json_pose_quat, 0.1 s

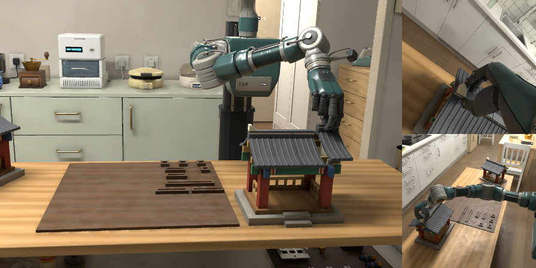R 693 79 229, 1 -1 -100, 100 3 1, 13, tips 14 33 124, 24 61 125, 6 61 125, -10 43 56, -22 42 51. Base. Camera 1747 -368 480, -96 11 -25, 11 99 3
{"arm": {"position": [0.693, 0.079, 0.229], "rotation": [0.007, 0.695, 0.719, -0.001], "gripper": 0.013, "thumb": [0.014, 0.033, 0.124], "index": [0.024, 0.061, 0.125], "middle": [0.006, 0.061, 0.125], "ring": [-0.010, 0.043, 0.056], "little": [-0.022, 0.042, 0.051]}, "base": [0.000, 0.000, 0.000]}

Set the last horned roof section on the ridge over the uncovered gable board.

{"arm": {"position": [0.693, 0.075, 0.228], "rotation": [0.001, 0.700, 0.714, 0.003], "gripper": 0.001, "thumb": [0.016, 0.048, 0.119], "index": [0.023, 0.054, 0.122], "middle": [0.005, 0.054, 0.122], "ring": [-0.011, 0.042, 0.056]}}
